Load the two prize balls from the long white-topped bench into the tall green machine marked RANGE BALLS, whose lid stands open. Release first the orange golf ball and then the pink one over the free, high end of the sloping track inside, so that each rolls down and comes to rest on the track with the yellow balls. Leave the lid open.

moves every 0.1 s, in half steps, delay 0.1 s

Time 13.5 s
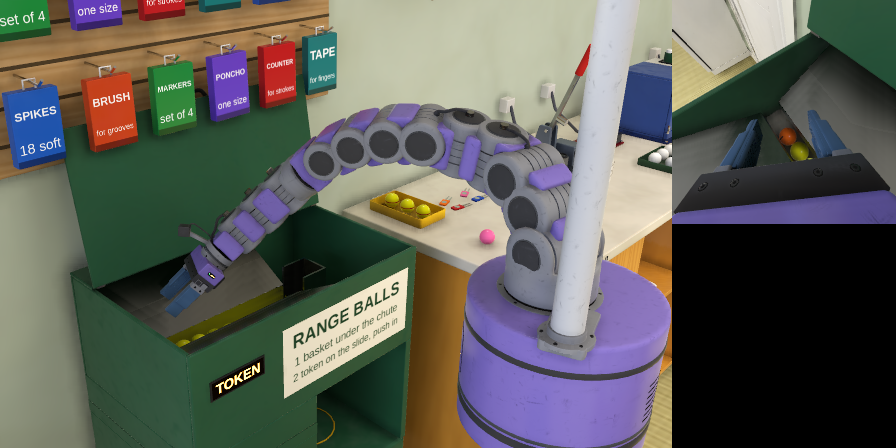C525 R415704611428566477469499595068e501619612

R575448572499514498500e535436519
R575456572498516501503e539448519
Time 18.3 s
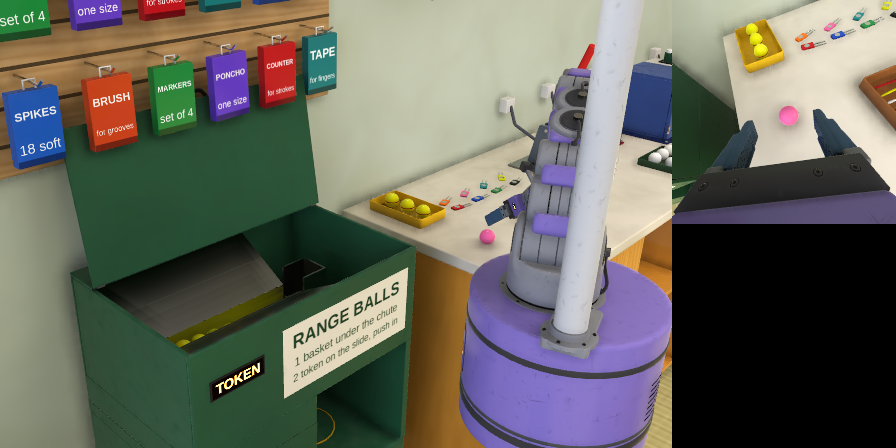C525 R607710726458565564584500555078e631616656

hold
R496516506
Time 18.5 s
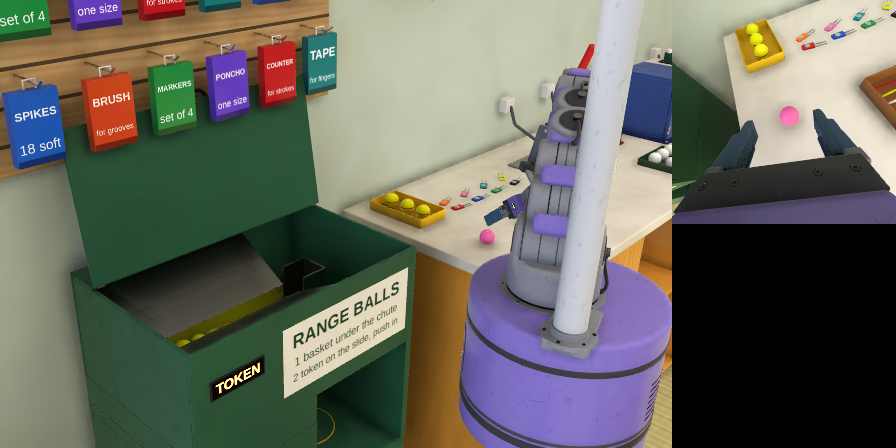C525 R607710726458565564584500555078e631616656

R492536518
R487552528500500500500
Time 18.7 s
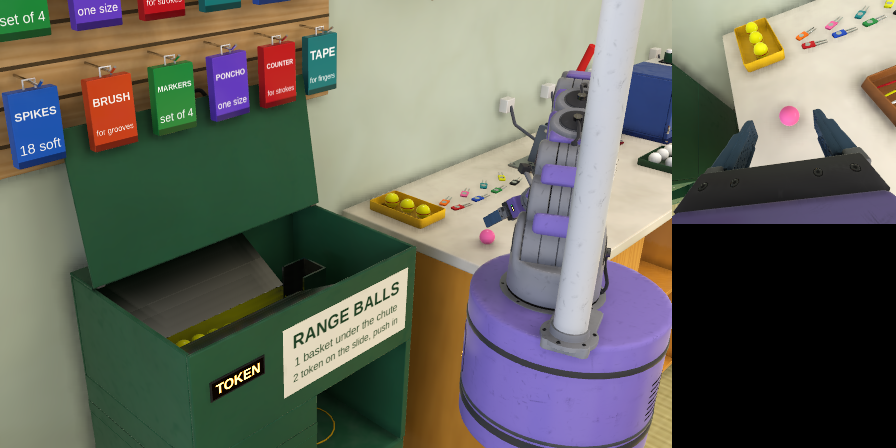C525 R606713728458565564583500555078e630620657

R484562530
R482556531500502500500
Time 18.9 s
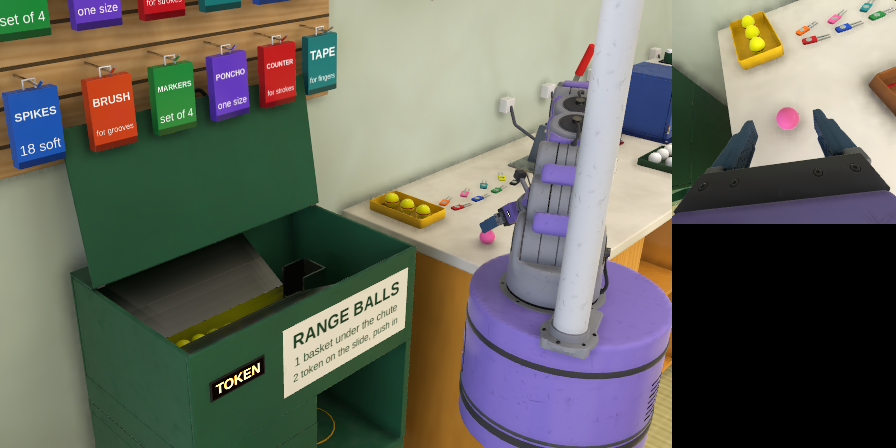C525 R604720732458565563583500555078e628628660

R481544524
R484532521
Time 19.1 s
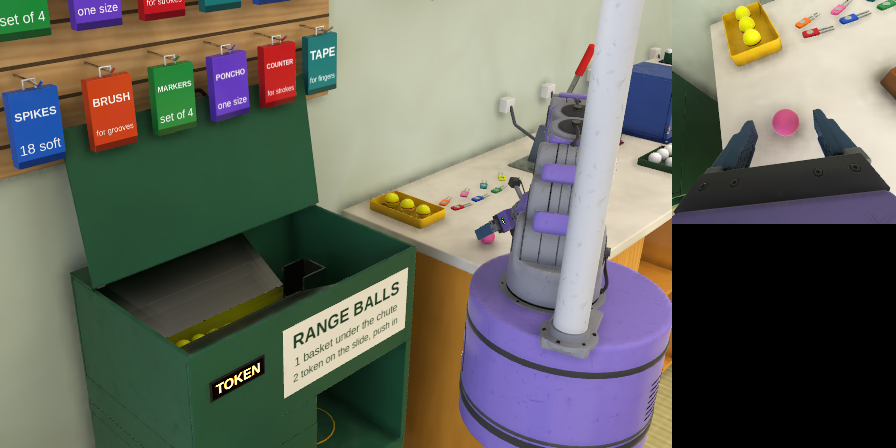C525 R602726735458565563584500555078e626634662

R489524515
R493514505
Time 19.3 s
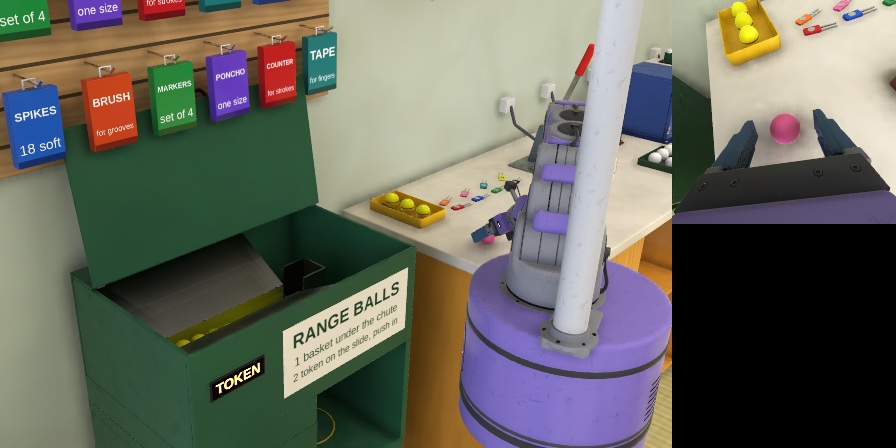C525 R600729737458565563584500555078e625638663

hold
hold
